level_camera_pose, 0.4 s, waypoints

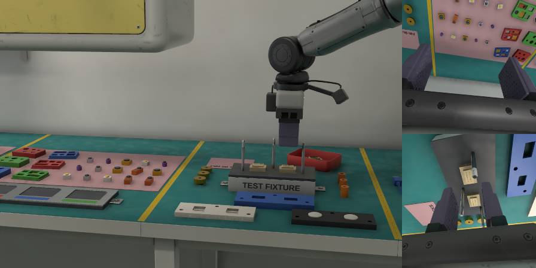R 182 261 1103, 0 100 0, -18 0 -98, 35. L -195 74 1160, 0 100 0, -98 0 18, 94. Base. Camera 369, 0 22 97, 100 0 0
R545565526500600500482500402035 L451518540500600500402500518094 B500500500

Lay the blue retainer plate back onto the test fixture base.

R543556520500600500482500402067 L451519540
